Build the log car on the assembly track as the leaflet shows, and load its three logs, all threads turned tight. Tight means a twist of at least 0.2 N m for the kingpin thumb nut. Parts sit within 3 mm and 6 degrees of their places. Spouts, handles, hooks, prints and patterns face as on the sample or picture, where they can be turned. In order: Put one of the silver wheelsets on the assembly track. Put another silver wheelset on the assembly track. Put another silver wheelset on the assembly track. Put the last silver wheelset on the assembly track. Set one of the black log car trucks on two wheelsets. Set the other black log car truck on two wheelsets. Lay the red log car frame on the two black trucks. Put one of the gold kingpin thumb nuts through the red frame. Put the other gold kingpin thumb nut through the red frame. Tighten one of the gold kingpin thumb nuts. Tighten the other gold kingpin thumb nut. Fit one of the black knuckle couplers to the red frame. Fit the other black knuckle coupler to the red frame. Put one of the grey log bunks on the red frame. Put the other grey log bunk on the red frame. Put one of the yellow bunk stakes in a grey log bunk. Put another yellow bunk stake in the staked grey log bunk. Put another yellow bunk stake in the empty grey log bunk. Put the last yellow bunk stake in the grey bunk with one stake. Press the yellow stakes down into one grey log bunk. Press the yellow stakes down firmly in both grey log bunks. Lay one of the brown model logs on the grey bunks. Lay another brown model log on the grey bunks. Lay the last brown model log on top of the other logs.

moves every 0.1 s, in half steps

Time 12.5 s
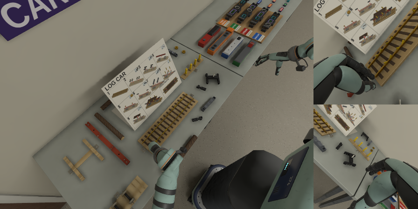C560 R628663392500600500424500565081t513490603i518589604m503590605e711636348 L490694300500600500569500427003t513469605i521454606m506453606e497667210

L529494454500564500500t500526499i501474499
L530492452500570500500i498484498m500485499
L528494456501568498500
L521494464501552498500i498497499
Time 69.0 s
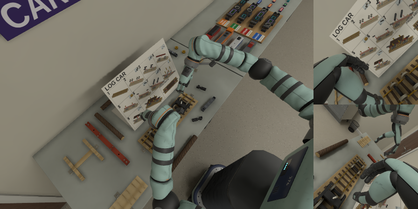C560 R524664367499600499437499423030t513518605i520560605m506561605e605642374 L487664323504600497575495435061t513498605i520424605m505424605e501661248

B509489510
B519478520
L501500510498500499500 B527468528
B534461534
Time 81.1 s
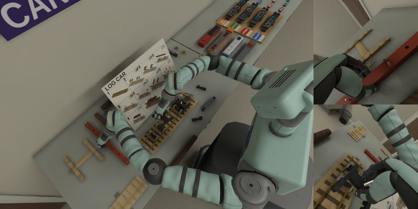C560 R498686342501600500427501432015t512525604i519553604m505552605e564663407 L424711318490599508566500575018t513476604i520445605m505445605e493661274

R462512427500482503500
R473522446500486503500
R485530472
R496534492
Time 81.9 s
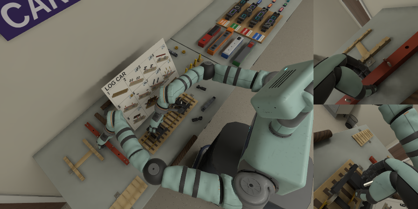C560 R491694329500600500435500424015t512525604i520553604m507552605e557667395 L424711318490599508566500575018t513476604i520445605m505445605e493661274

hold
hold
R503498503t502519493
R505498504
Lt501479493i499511496
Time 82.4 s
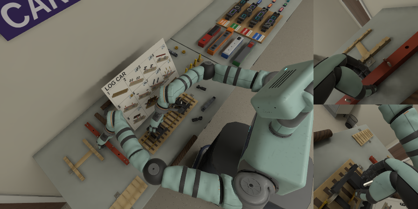C560 R491694329500600500435500424015t512525604i520553605m507552605e558668396 L424711318490599508566500575018t513476604i520445605m505445605e493661274

hold
R502496501
hold
R503498500500498500500
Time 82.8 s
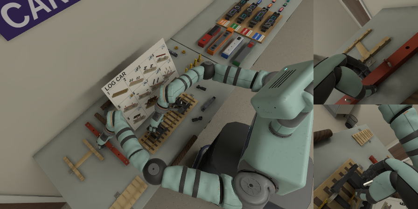C560 R491694330500600500435500424015t513525604i520553605m507552605e558668396 L424711318490599508566500575018t512476604i520445605m505445605e493661274

R503500497499492502500
R503508497497490503500
R504520498
R503528500
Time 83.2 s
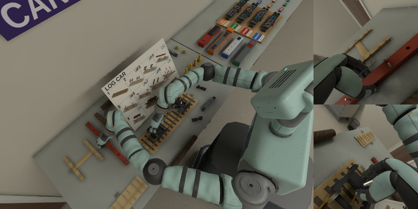C560 R491697329499600499439498421015t513525604i520553605m507552605e558670396 L424711318490599508566500575018t512476604i520445605m505445605e493661274

R503530500
R504524501
hold
R503500500
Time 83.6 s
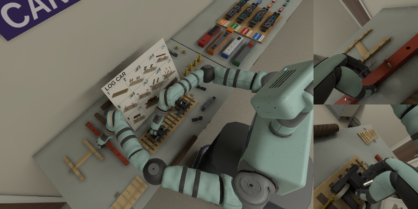C560 R491702329498600499438498421015t513525604i520553605m507552605e559674395 L424711318490599508566500575018t512476604i520445605m505445605e493661274

hold
hold
Rt501511497i499497499m498492497 L507484498500502500500
Rt500501500i500499500m500499500 L511470493500504500500
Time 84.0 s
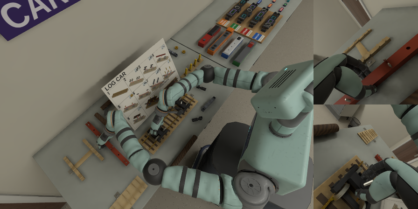C560 R491702329498600499438498421015t513525604i520553605m507552605e559674395 L424711318491599508566500575018t512476604i520445605m505445605e492661273

Rt500499500i500501500m500501500 L522466477500510500500
Rt500499500i500502500m501502500 L535468461500518500500
Rt500498500i500502500m500502500 L548464443500524500500
R503494500t500498500i500503500m500502500 L561460431501530498500
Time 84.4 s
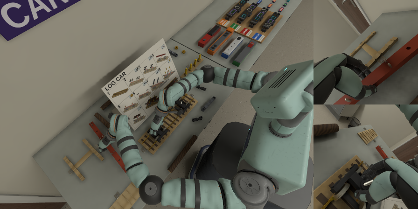C560 R491702329499600499438498421019t513523604i520555605m507554606e559674395 L431704310491599509575501566018t512476604i520446605m505445605e490657256

R503474500t500494500i500506500m500508499 L567456426500534497500
R503454503t500496500i500504500m499507499 L568454429498534499500e524464384
R507442514502502501500 L572454435498536499500
R511438530500508500500i500501500m499501500 L579456446500540497500
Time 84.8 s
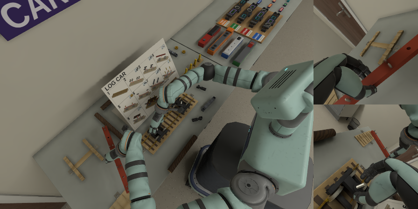C560 R491696329499600499438498421029t512518604i520560605m506561605e559669397 L443696296493599511588501547018t512477604i520446605m505445605e495650229

R519440555500516500500 L585456470500546497500
R526446582501524498500 L592458496498550499500
R530454595500526497500e542478559 L592466527498548499500
R529462600500528497500 L584474552500544497500t504478493
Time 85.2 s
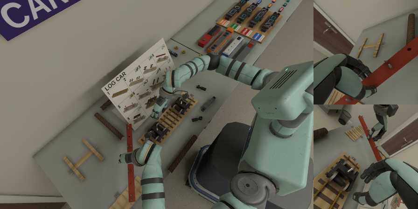C560 R496683346499600500426499433030t512518604i520560605m506561605e566662408 L464687293498599513599501510018t512477604i520446605m505445605e502643216

R529474603501528498500 L573480572500540497500
R530484604501528498500 L568486581498538499500
R531494599501528498500 L566488584500536500500
R529500590501524498500 L566488584501534498500
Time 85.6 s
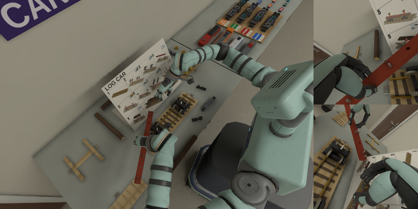C560 R502680368500600500413500450030t512518604i520560605m506561605e579659421 L479684310502599512598500481018t513476605i520445605m505445605e497645225

R523502569501518498500 L565488584501534498500
R514500546500512500500 L564488582500534500500
R506500524500506500500 L561488583500532500500
L561488583501532498500
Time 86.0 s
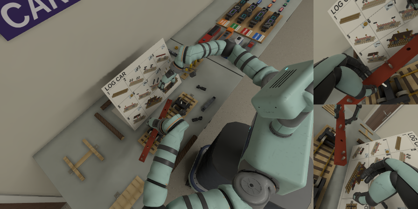C560 R505680379500600500409500459030t512518604i520560605m506561605e587658425 L492683326505599511591500460018t513476605i520445605m505445605e492646242

L561490580501534498500
L558492574503532500500
R504496498 L549502560503526500500t501479492m500512495
L535516542500518500500
